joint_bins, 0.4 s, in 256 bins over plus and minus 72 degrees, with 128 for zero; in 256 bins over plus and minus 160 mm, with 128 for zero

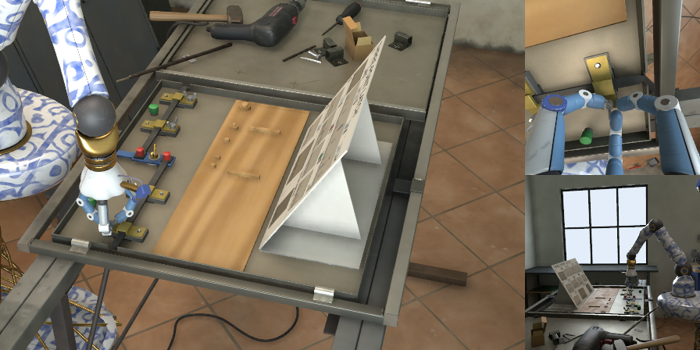R joints 3 26 -32 116 21 43 84, 412 -199 926, 1 1 -100, -68 -74 -1, 16, tips 0 -20 134, 13 7 132, -8 11 131. Torso joints 543. Base. Camera 1014 -1362 2024, -20 77 -61, 97 26 1

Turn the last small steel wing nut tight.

134 126 137 127 120 128 94 61 128 119 129 136 133 129 121 134 129 128 128 128 128
